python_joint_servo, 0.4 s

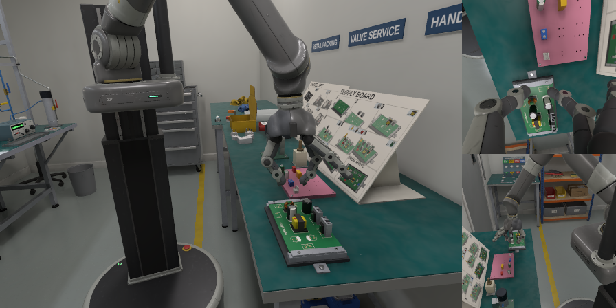R joints -32 46 14 102 -27 35 -17, 464 392 888, 3 5 -100, 42 91 6, 32, tips 0 -29 176, 30 124 157, 0 27 178, -30 124 157. Torso joints 845. Base. Camera 1007 62 1159, -91 28 -31, 31 95 -4
arm.servo_j([-0.567, 0.810, 0.246, 1.782, -0.472, 0.617, -0.296])
arm.gripper.move(0.032)
arm.move_thumb(0.000, -0.029, 0.176)
arm.move_index(0.030, 0.124, 0.157)
arm.move_middle(0.000, 0.027, 0.178)
arm.move_ring(-0.030, 0.124, 0.157)
torso.move(0.845)
base.move(0.000, 0.000, 0.000)

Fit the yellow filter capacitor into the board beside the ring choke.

arm.servo_j([-0.852, 0.791, 0.054, 1.790, -0.270, 0.607, 0.372])
arm.gripper.move(0.033)
base.move(0.000, 0.000, -0.001)
